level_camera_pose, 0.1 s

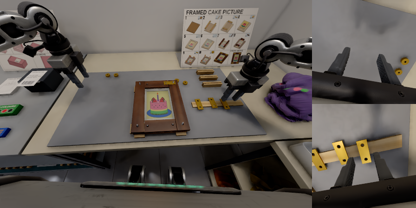R 320 344 292, 0 100 0, 100 0 5, 39. L -314 293 351, 0 100 0, -5 0 100, 56. Base. Head 2 53. Camera 406, 0 80 60, 100 0 0
R580586323500600500600500505039 L422573338500600500495500600056 B500500500 E500500

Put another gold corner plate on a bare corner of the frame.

R580592323
